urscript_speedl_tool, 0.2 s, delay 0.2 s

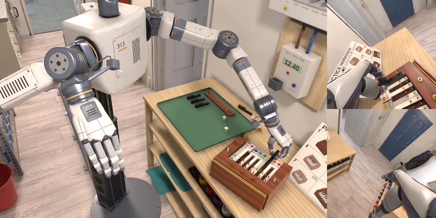R -133 479 449, 0 100 0, 60 0 -80, 96, tips 15 -12 123, 21 106 124, 4 106 125, -13 107 122, -28 104 102. L 472 851 783, 0 100 -1, -71 0 71, 7, tips 15 -34 124, 24 -56 126, 7 -57 125, -10 -43 56, -22 -42 51. Base. Camera 1056, 0 61 79, 100 0 0

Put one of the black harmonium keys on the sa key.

speedl(in_tool([0.000, 0.000, 0.000, 0.00, 0.00, 0.00]), a=5) # right
rq_move(0) # right
set_thumb([0.000, 0.000, 0.000]) # right
set_index([0.000, 0.000, 0.000]) # right
set_middle([0.000, 0.000, 0.000]) # right
set_ring([0.000, 0.000, 0.000]) # right
set_little([0.000, 0.000, 0.000]) # right
speedl(in_tool([-0.001, 0.001, 0.096, 0.04, 0.05, -0.01]), a=5) # left
rq_move(255) # left
set_thumb([0.000, 0.000, 0.000]) # left
set_index([0.000, 0.000, 0.000]) # left
set_middle([0.000, 0.000, 0.000]) # left
set_ring([0.000, 0.000, 0.000]) # left
set_little([0.000, 0.000, 0.000]) # left
set_base([0.000, 0.000, 0.00])
